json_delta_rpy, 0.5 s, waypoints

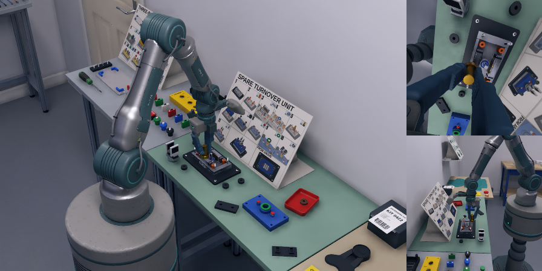R 479 64 954, -1 0 -100, 98 -21 -1, 19. Base. Camera -745 -1081 2218, 59 56 -58, 68 -74 -2

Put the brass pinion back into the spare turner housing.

{"arm": {"position": {"x": 38.4, "y": 1.6, "z": 6.6}, "rotation": {"roll": 0.1, "pitch": -0.4, "yaw": -0.1}, "grip": 0.00}, "base": {"forward": -0.3, "left": -0.4, "turn_left": 0.0}}
